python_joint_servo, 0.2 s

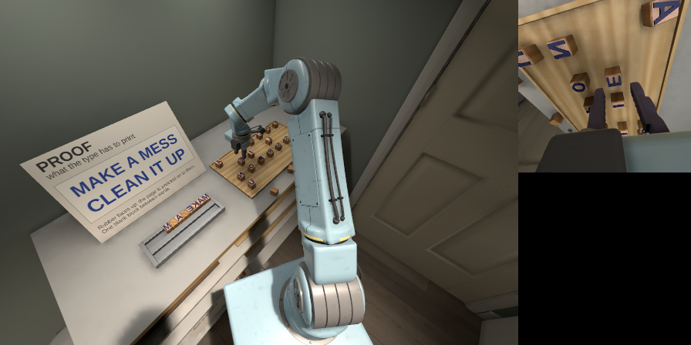R joints 13 42 26 96 -38 57 -113, 601 34 69, -1 0 -100, 87 50 -1, 34. Torso joints 461. Head -18 49. Camera 14 160 645, 63 -21 -75, -31 -95 0
arm.servo_j([0.232, 0.728, 0.448, 1.668, -0.661, 0.988, -1.972])
arm.gripper.move(0.034)
torso.move(0.461)
head.move(-0.320, 0.851)

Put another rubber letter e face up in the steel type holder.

arm.servo_j([0.238, 0.738, 0.452, 1.674, -0.658, 0.968, -1.974])
